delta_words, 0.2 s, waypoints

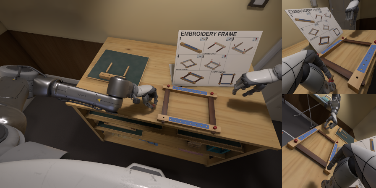R 476 525 367, -4 100 1, -97 -4 23, 17, tips 15 28 134, 17 74 135, 7 47 80, -11 43 71. L 62 588 344, 33 91 -23, -69 7 -72, 2, tips 16 -36 134, 17 -62 135, 7 -47 73, -11 -44 64. Base. Head 13 55. Camera 633, 0 82 57, 100 0 0

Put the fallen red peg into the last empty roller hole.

R right 0 open 1t500499500i500499500m500500500r500500500 L left 16 down 2 away 14 tipaway 19 cw 5 tipleft 16 close 2t501494498i501506498m500499497r500499498 B500499500 E495499
